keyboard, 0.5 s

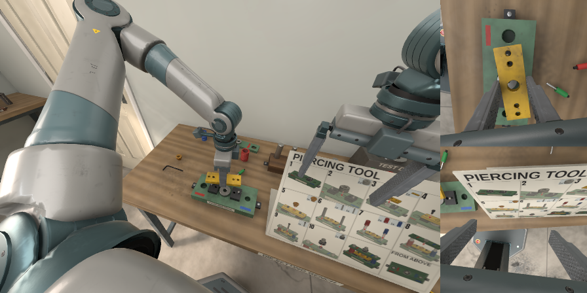R 256 277 188, 0 100 0, 86 0 -51, 128. L 13 457 336, 0 100 1, 14 -1 99, 44. Base. Head 31 41. Camera 1419, 0 66 75, 100 0 0

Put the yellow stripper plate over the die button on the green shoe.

L> d3 f6 s7 e5 x10
